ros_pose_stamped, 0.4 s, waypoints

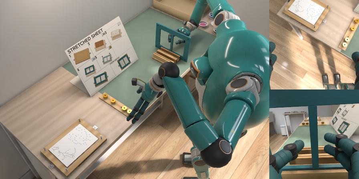R 253 -442 906, 57 82 0, 82 -57 0, 34, tips 0 -26 145, 12 25 147, -12 25 147. L 432 272 1133, 50 -5 -86, -12 -99 -1, 126, tips 0 75 145, 12 -74 147, -12 -75 146. Base. Camera 362 956 1990, 7 -66 -74, -100 -9 -2
right_pose: {position: {x: 0.2525, y: -0.4417, z: 0.9061}, orientation: {x: -0.626, y: -0.329, z: -0.627, w: 0.326}}
right_gripper: {position: 0.0339}
right_thumb: {thumb_x: 0.0000, thumb_y: -0.0260, thumb_z: 0.1455}
right_index: {index_x: 0.0115, index_y: 0.0251, index_z: 0.1466}
right_middle: {middle_x: -0.0115, middle_y: 0.0248, middle_z: 0.1465}
left_pose: {position: {x: 0.4317, y: 0.2725, z: 1.1325}, orientation: {x: 0.964, y: -0.058, z: 0.261, w: 0.012}}
left_gripper: {position: 0.1261}
left_thumb: {thumb_x: 0.0000, thumb_y: 0.0755, thumb_z: 0.1451}
left_index: {index_x: 0.0115, index_y: -0.0740, index_z: 0.1469}
left_middle: {middle_x: -0.0115, middle_y: -0.0745, middle_z: 0.1461}
base: {forward: 0.0000, left: 0.0000, turn_left: 0.000}

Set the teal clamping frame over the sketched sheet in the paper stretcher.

right_pose: {position: {x: 0.2588, y: -0.4326, z: 0.9060}, orientation: {x: -0.627, y: -0.329, z: -0.627, w: 0.326}}
right_gripper: {position: 0.0328}
right_thumb: {thumb_x: 0.0000, thumb_y: -0.0240, thumb_z: 0.1454}
right_index: {index_x: 0.0115, index_y: 0.0233, index_z: 0.1467}
right_middle: {middle_x: -0.0115, middle_y: 0.0230, middle_z: 0.1466}
left_pose: {position: {x: 0.4317, y: 0.2725, z: 1.1326}, orientation: {x: 0.964, y: -0.058, z: 0.261, w: 0.012}}
left_thumb: {thumb_x: 0.0000, thumb_y: 0.0764, thumb_z: 0.1452}
left_index: {index_x: 0.0115, index_y: -0.0739, index_z: 0.1470}
left_middle: {middle_x: -0.0115, middle_y: -0.0742, middle_z: 0.1463}
base: {forward: 0.0002, left: 0.0000, turn_left: 0.000}
